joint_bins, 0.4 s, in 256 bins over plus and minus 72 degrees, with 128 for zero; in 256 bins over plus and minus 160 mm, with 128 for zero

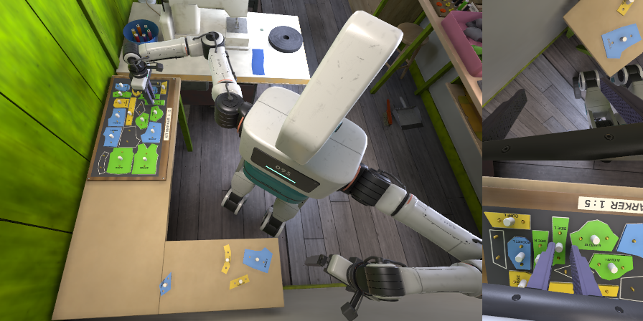R joints 94 141 -96 94 -94 87 16, 13 -682 51, 0 0 -100, 88 47 0, 26. L joints 142 70 -121 134 -65 93 -121, 301 279 200, 0 0 -100, 0 -100 0, 128. Torso joints 302. Base. Camera 440 -27 958, -39 -14 -91, -51 86 9

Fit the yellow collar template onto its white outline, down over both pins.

124 123 134 150 131 132 155 52 129 127 129 127 130 129 128 255 122 128 128 128
